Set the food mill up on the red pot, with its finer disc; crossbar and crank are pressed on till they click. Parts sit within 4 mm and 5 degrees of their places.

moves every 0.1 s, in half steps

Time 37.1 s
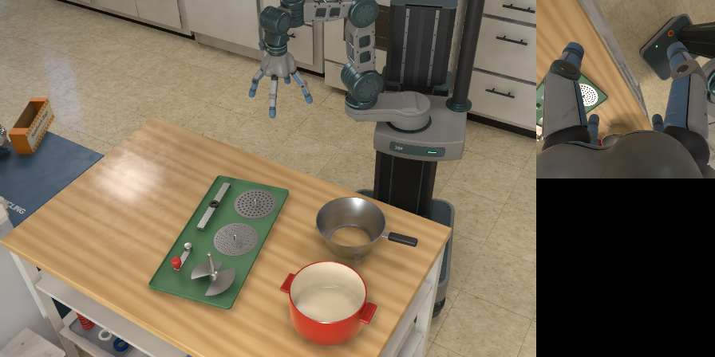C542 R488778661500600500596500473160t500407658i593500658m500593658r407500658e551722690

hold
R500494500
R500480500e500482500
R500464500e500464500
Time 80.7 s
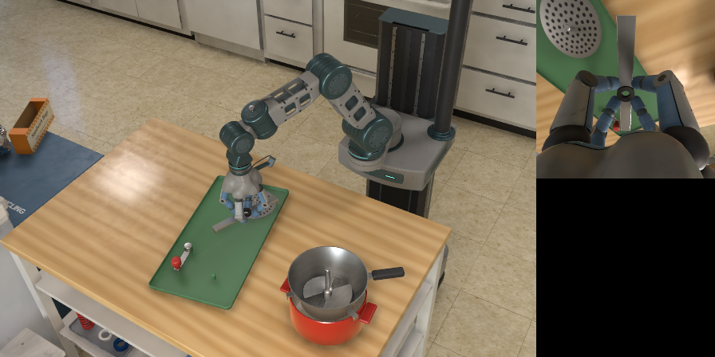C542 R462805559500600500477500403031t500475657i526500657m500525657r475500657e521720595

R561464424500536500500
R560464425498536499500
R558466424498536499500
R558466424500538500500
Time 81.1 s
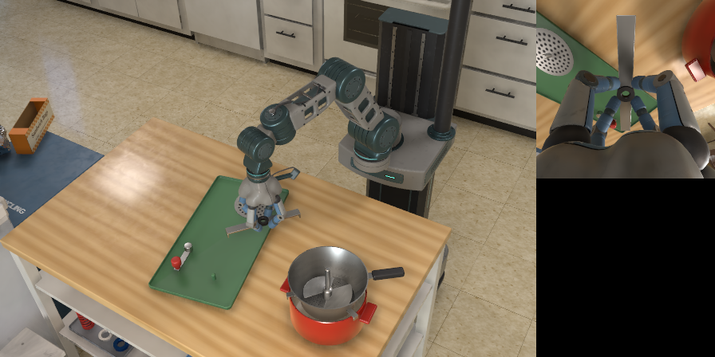C542 R475797542500600500452500412031t500475657i526500657m500525657r475500657e529720590

R561466424500538500500
R561466424498536499500m499486494
R558466424498536499500m499486494
R558468424500536500500m499486494
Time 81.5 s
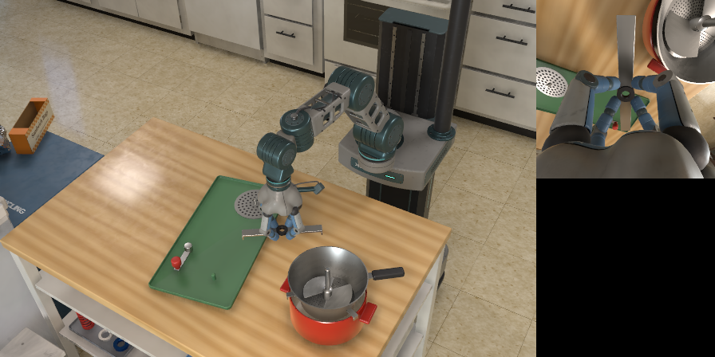C542 R488790526500600500430500429031t500475657i526500657m500525657r475500657e534722582

R561470424500538500500m499486494
R561474424498538499500m498486494
R558476424498536499500m498486494
R558482424500536500500m498486494e500534453
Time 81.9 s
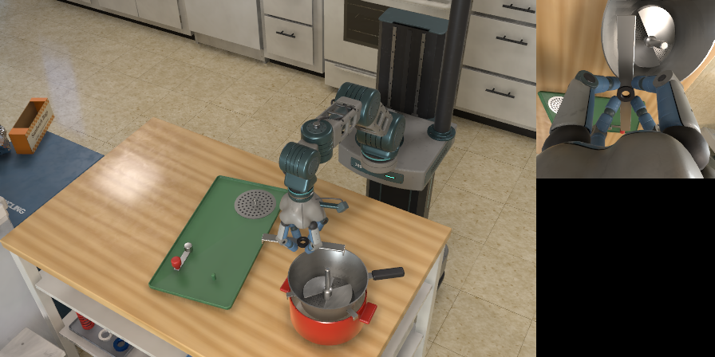C542 R501784510500600500413500451031t500475657i526500657m500525657r475500657e537727573

R558488424500536500500m498486494e491538452
R549496433500532500500m498486494e497544451
R544502442498528499500m498486494e505552448
R535506455498520499500m498486494e506550458
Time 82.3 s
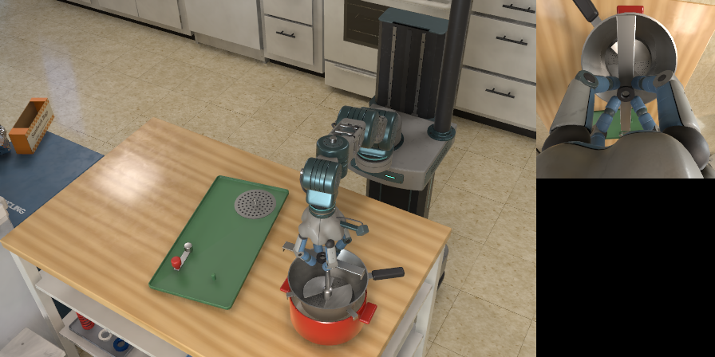C542 R512784496500600500404500472031t500475657i526500657m500525657r475500657e537737562

R519506472498512499500m498486494
R506502489500506500500m498486494
R501500498500502500500m498486494
Rm498486494
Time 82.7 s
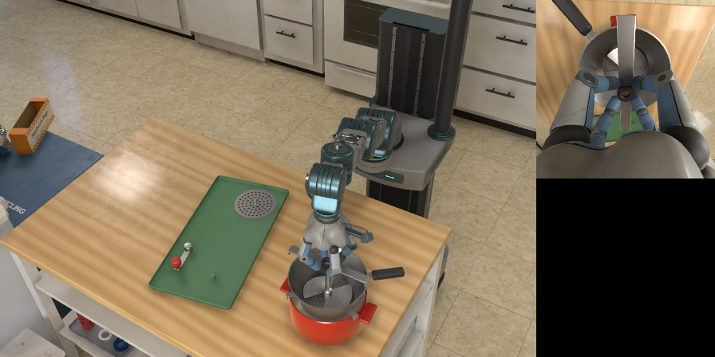C542 R513784494500600500403500476031t500475657i526500657m500525657r475500657e537743558

R500500500m498486494
Rm498486494
Rm498486494
Rm498486494r513500495
Rm498486494
R500502500i485500493m498486493
R502512501m498486494r513500494
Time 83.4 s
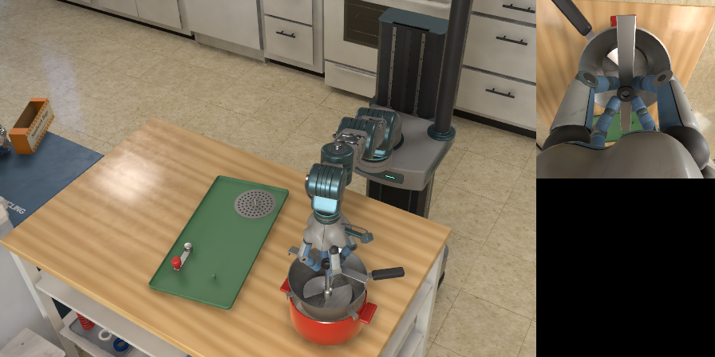C542 R513785494500600500403500475031t500475657i526500657m500525657r475500657e537742558

R504522502m497486494
R501526503m497486494
R499526502m497486494
R500526500m497486494
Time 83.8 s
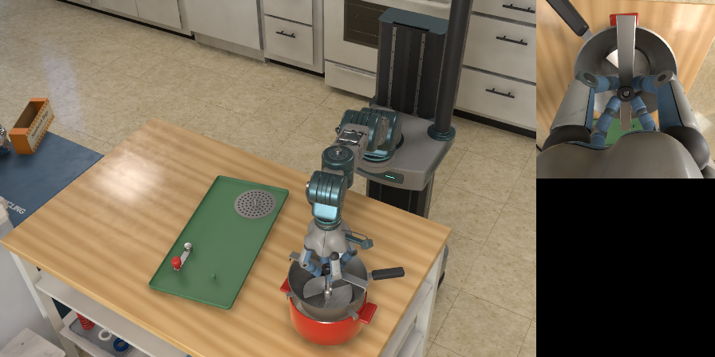C542 R513791494500600500403500476031t500475657i525500657m500525657r475500657e539739560

R500526500m497486494e517496502
R500522500m497486494e525506495
R502518501m497486494e526512493
R502516501m497486494e521512495
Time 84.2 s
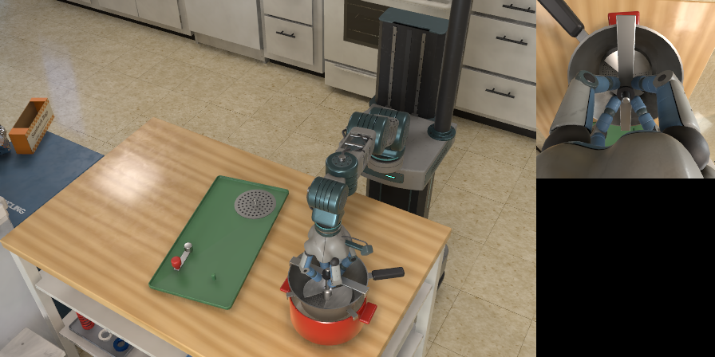C542 R513795494500600500403500475031t500475657i525500657m500525657r475500657e543740559

R499514502m497486494e514508499
R501510503m497486494e507502495
Rm497486494e503498499
R500502500m497486494
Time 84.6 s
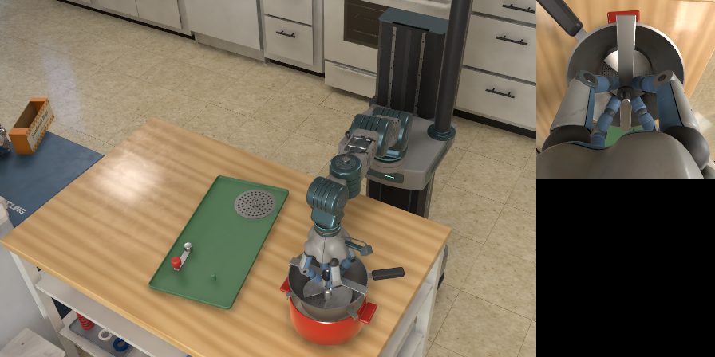C542 R513796494500600500403500475031t500475657i525500657m500525657r475500656e545741558

R502498501m497486494r512500495
R500496500500500500500m497486494r513500495
R500492500m497486494r513500494
Ri486500494m497486494r514500494
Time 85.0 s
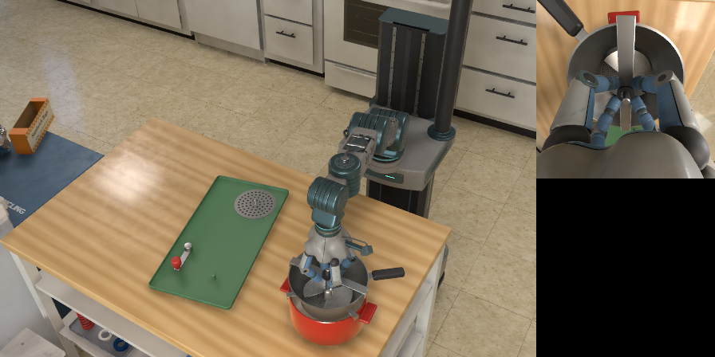C542 R513796494500600500403500476031t500475657i525500657m500525657r475500657e544740559

Rm497486494
Rm497486494
Rm497486494
Rm497486494
Rm497486494
Rm497486494
Rm497486494
Rm497486494
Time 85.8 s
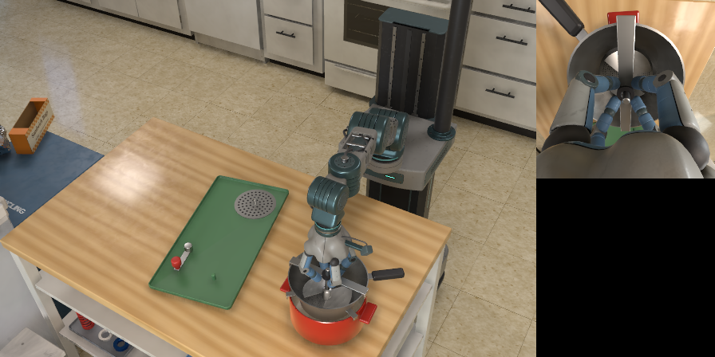C542 R513795494500600500403500476031t500475657i526500657m500525657r475500657e543740559

R500500500m497486494
R500504500m497486494
Rm497486494
Rm496486494
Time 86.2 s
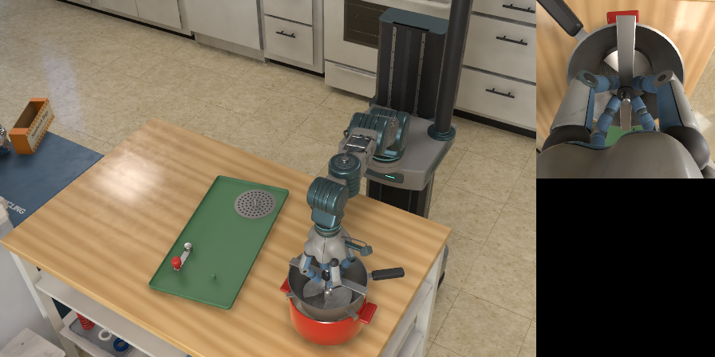C542 R513796494500600500403500476031t500475657i526500657m500525657r475500657e544740559

Rm496486494
Rm496486494
Rm496486494
Rm496486494
Rt500507498i489500496m497489496r511500496
Rt500502500i496500499m499496499r504500499
R500500500t500499500i501500500m500501500r499500500
Rt500497500i503500500m500503500r497500500
R500500500t500495499i505500499m500505499r495500499
Rt500492500i507500500m500507500r493500500
R500496500i507500500m500507500r493500500e490490506
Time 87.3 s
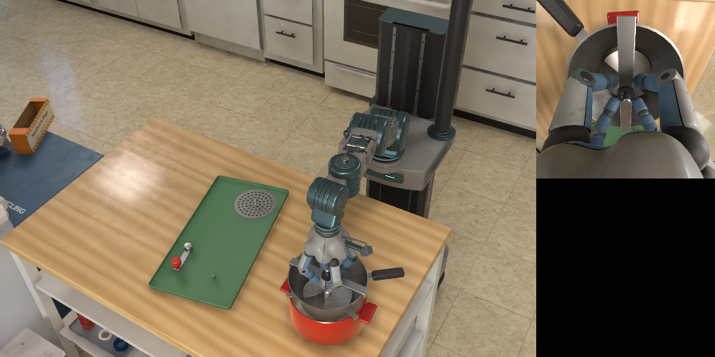C542 R513796494500600500403500476043t500469657i531500657m500531657r470500657e544740558

R500480500i503500500m500503500r496500500e465480515
R497462501t500499500r499500500e454488514
R493452505501502498500e467506503
R491452504500504500500
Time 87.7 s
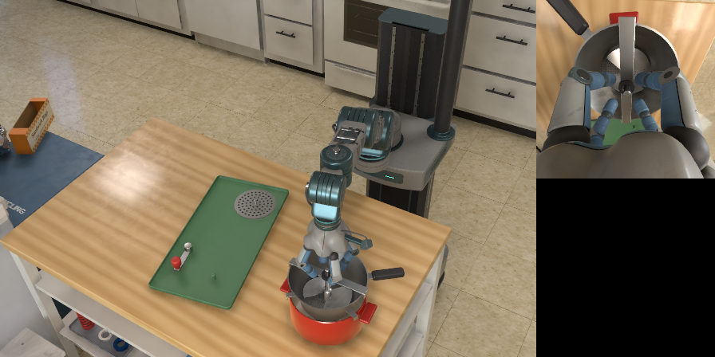C542 R513789495500600500403500476050t500466657i534500657m500534657r466500657e536738561

R478466511500510500500
R454480527501518498500
R429494544501528498500
R418506552500534500500
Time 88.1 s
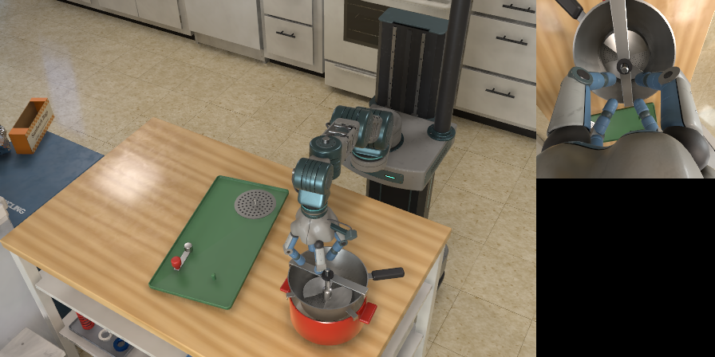C542 R504785500500600500401500489050t500466657i534500657m500534657r466500657e532736564

R415512554500536500500
R412518555500536500500
R413526553500536500500
R415528554500536500500e455492533
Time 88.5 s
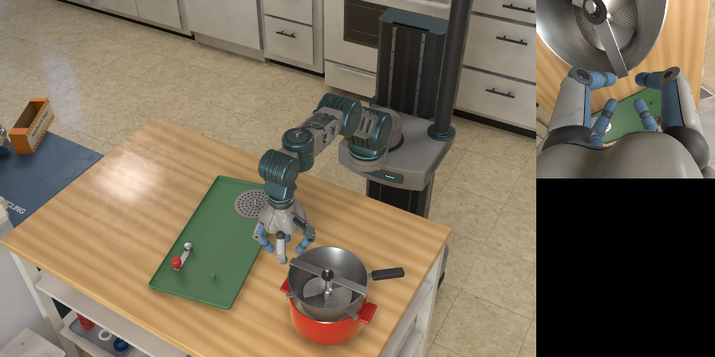C542 R486789511500600500401500516050t500466657i534500657m500534657r466500657e525733571

R414532556500536500500
R412532555500536500500
R416534553500534500500
R416536551500534500500
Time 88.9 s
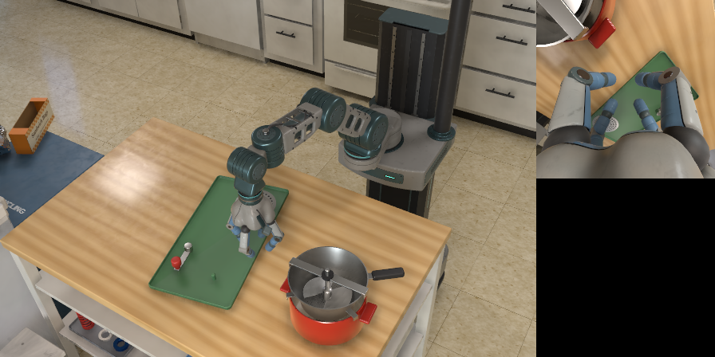C542 R468796523500600500409500541050t500466657i534500657m500534657r466500657e515733577

R415538554499536502500
R416538553499534502500
R418538552500534500500
R416540551500534500500
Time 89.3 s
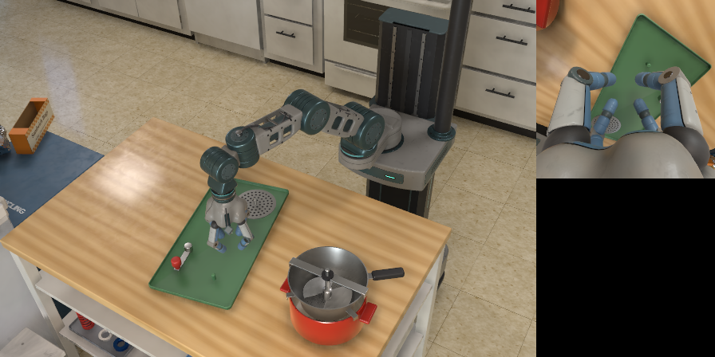C542 R450804534500600500422500563050t500466657i534500657m500534657r466500657e504738581

R416542553499534502500
R416540553499534502500
R416540551499534502500
R419542550497534501500
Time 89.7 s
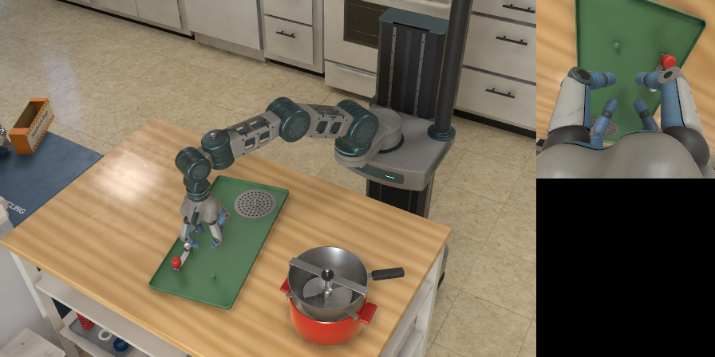C542 R432813545500600500441500580050t500466657i534500657m500534657r466500657e491747586

R428538546497530501500
R439530538497524501500
R455522526499518502500
R470514518499512502500
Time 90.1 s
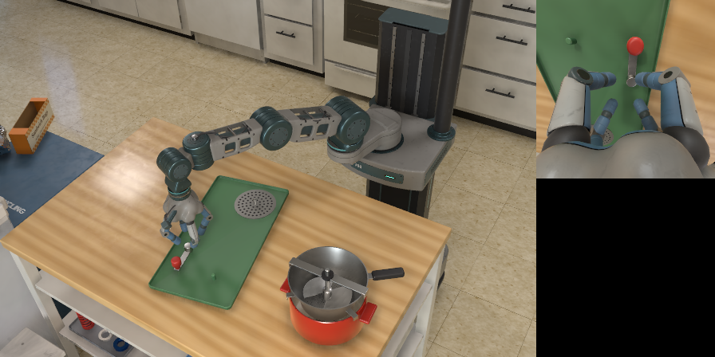C542 R419819554500600499457501590050t500466657i534500657m500534657r466500657e480758592

R487506507
hold
hold
hold
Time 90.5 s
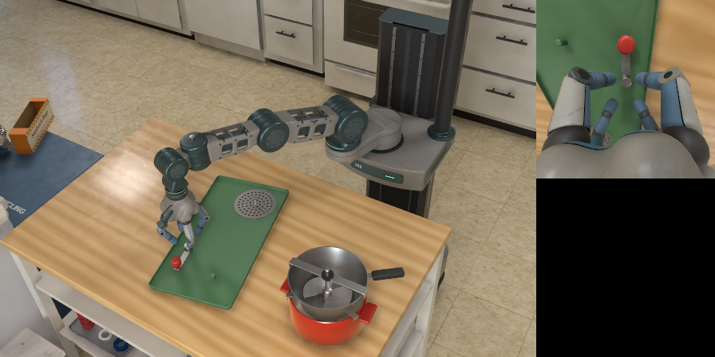C542 R417820555499600499459501591050t500466657i534500657m500534657r466500657e479760593

hold
hold
hold
R500516500t500504500i496500500m500496500r504500500
R501532503
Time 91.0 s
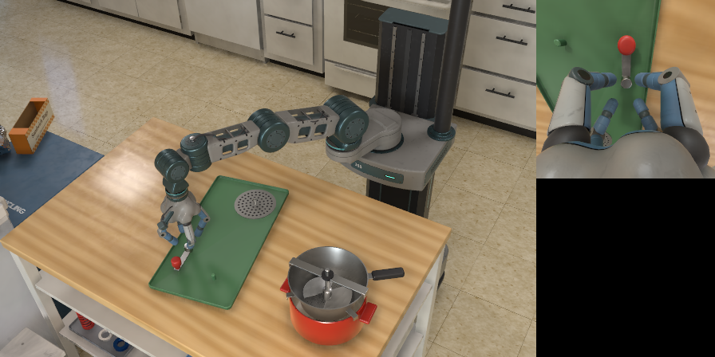C542 R417822555499600499459501591046t500468657i533500657m500533657r468500657e479760593

R501542503t500504500i496500500
R500542500t500504500i496500500m500496500r504500500
R500534500t500504500i496500500m500496500
R500524500t500504500i496500500m500496500r503500500
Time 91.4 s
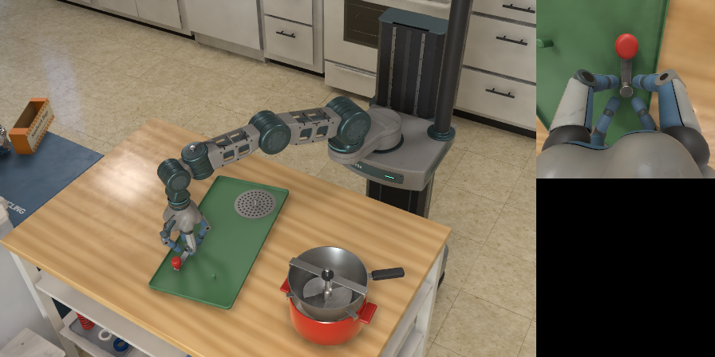C542 R417830555499600499459501591036t500473657i528500657m500528657r472500657e480761591

Rt500504500i496500500m500496500r504500500
Rt500504500i496500500m500496500
R498500499t500504500i496500500m500496500r504500500
Rt500504500i496500500m500496500r504500500
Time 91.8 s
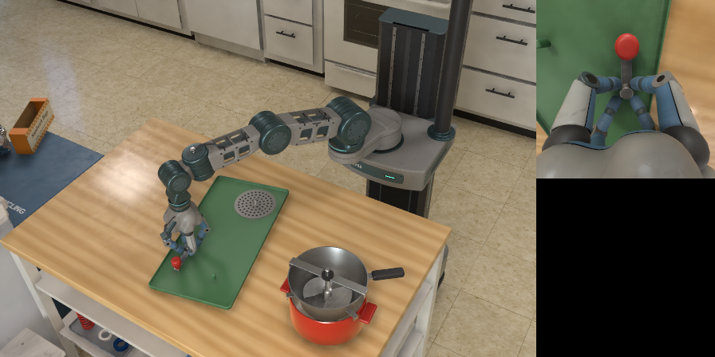C542 R417831555499600499459501591027t500478657i523500657m500523657r476500657e480761591

Rt500504500i496500500m500496500
Rt500504500i496500500m500496500r504500500
Rt500504500i496500500m500496500
Rt500499500i501500500m500501500r504500500
Rt500499500i501500500r504500501
Rt500504499i495500498m500494498r503500499
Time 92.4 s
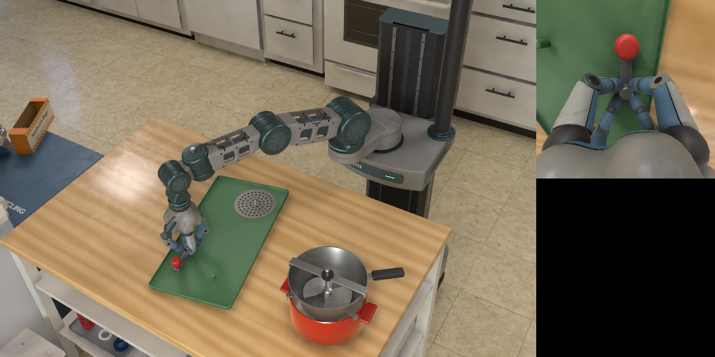C542 R417831555499600499459501591023t500480658i522500658m500522657r481500658e480761591

Rt500509496i488500495m500488495r509500495
Ri487500494m500487495r509500494
Rt500509496i487500494m500487494r511500494
Ri487500494
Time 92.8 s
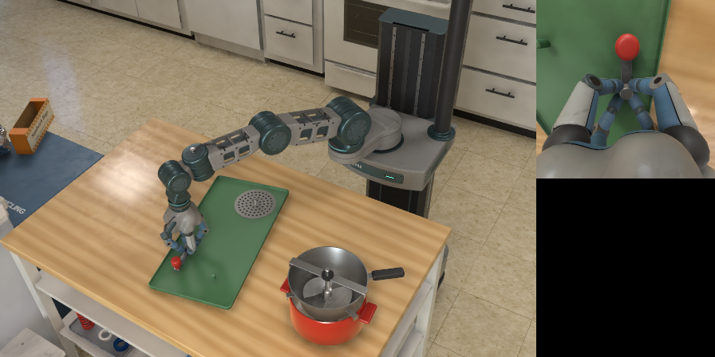C542 R417831555499600499459501591019t500482657i520500657m500520657r482500656e480761591

R500496500
R500478500r510500495
R503458499
R513442493
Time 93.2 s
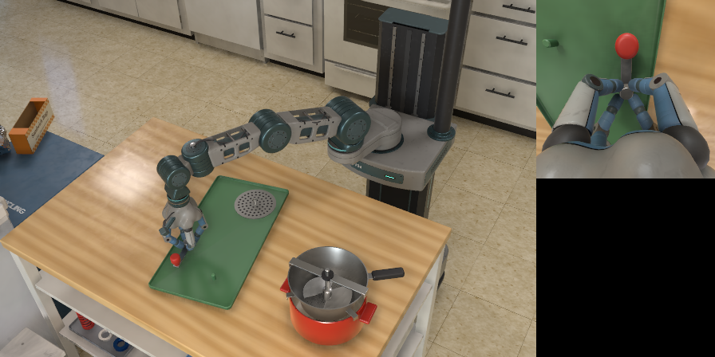C542 R417826555499600499459501591019t500482657i520500657m500520657r482500656e480759592

R527436483
R551434468500498500500t500509496i486500494m500486494e543450478
R570436458500496500500e557444469
R584444449i485500493m499485493r511500495
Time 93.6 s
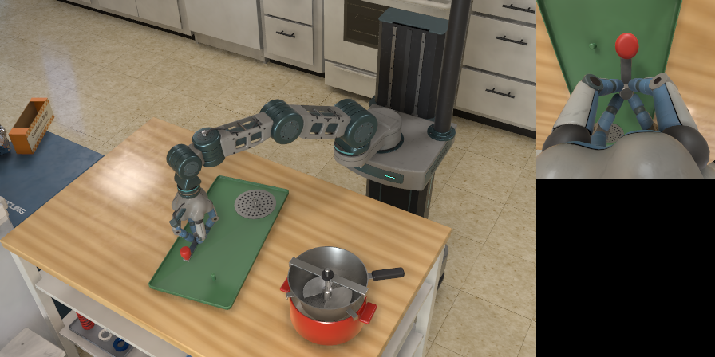C542 R429812547499600498457501590018t500482657i520500657m500520657r482500656e489749588

R584452449501496498500t500511495i483500492m499483492r513500494
R584458447501496498500
R587462447501496498500t500512494i482500490m499482490r515500492
R591464444500494500500m499482490
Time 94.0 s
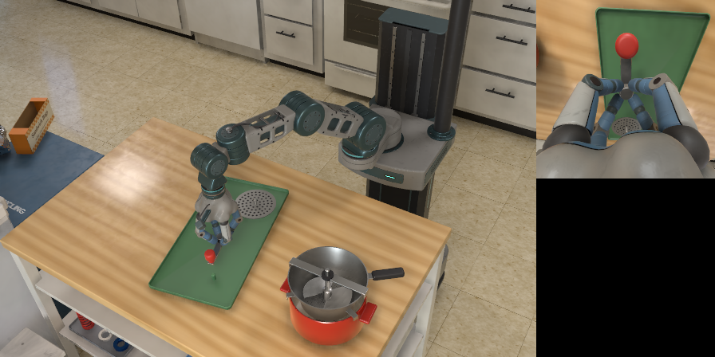C542 R447803536499600498455501589018t500482657i519500657m500519657r482500656e502739582

R588464445500494500500m499482490r514500493
R587464447m499482491
R588464445501496498500
R589464443501494498500
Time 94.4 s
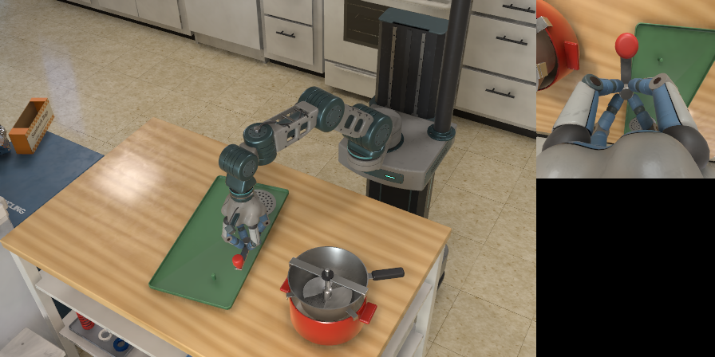C542 R466796524499600498451501587018t500482657i519500657m500519657r482500656e515734578

R588466445500494500500
R588468445500496500500
R589468448500496500500m499482490
R582472448500496500500m499482490e519496485
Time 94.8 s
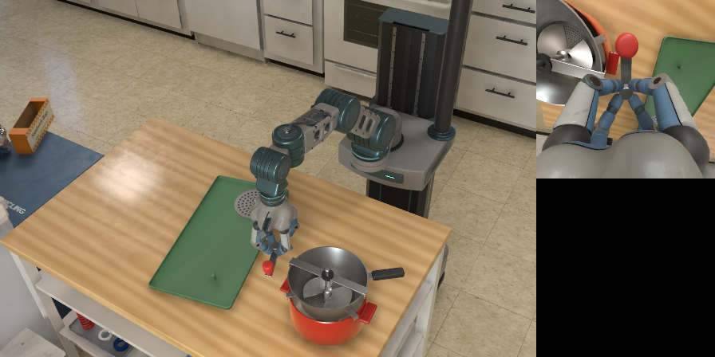C542 R485788512499600499448501586018t500482657i519500657m500519657r482500656e525732573

R575476454500496500500m499482490e506498489
R573480457500496500500m499482491e514504482
R584484452501496498500m499482491e533514472
R588488449501494498500m498482491r513500494
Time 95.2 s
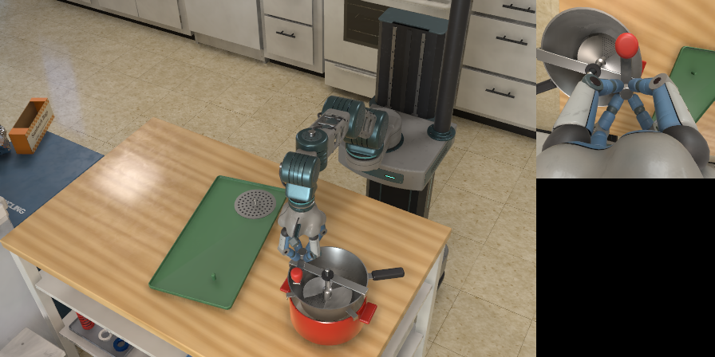C542 R502784501499600499446500584018t500482657i519500657m500519657r482500656e528733568

R580490452m498482491
R561496462500498500500m498482491
R541498474498498499500m498482491
R522500484m498482491
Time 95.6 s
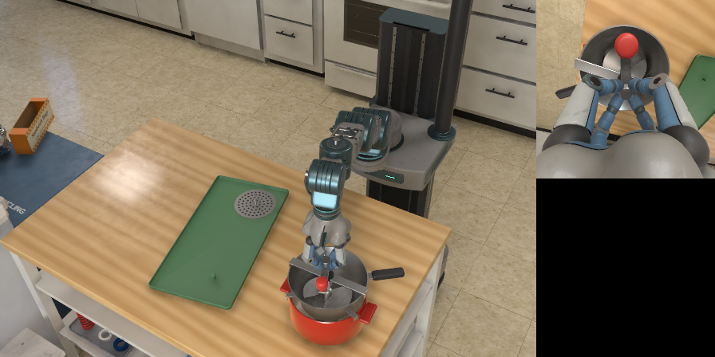C542 R513783494500600499444501583018t500482657i519500657m500519657r482500656e535739561

Rm498482491
Rm498482491
R499500502i482500490m498482490
Rm498482490
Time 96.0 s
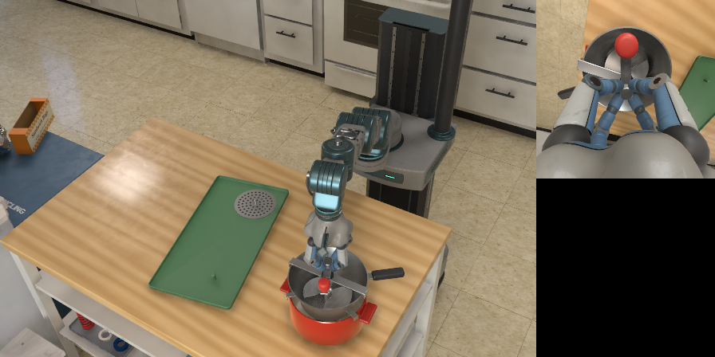C542 R514783494500600499444501583018t500482657i519500657m500519657r482500656e535740560

Rm498482490
Rm498482491
Rm498482491r513500494
Rm498482490
R498500499497500501500m497482490
R498504499494500503500m497482490
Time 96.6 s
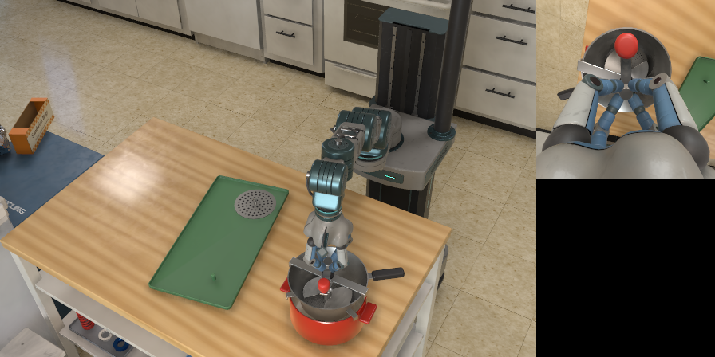C542 R513784493499600497444502583018t500482657i519500657m500519657r482500657e536739561

R501508503494500503500m497482490
R503514504495500502500m497482490e519472519
R502520501m497482490e518484509
R503522499m497482490e506490506
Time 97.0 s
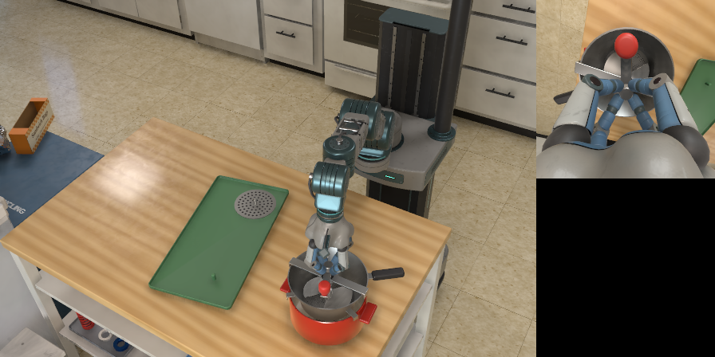C542 R514787494498600495444503583018t500482657i519500657m500519657r482500657e538733565

R497520501m497482490e500494504
R497518501m497482490r512500494e498496504
R501512498m497482490e499498502
Rt499512494m497482491e499500502
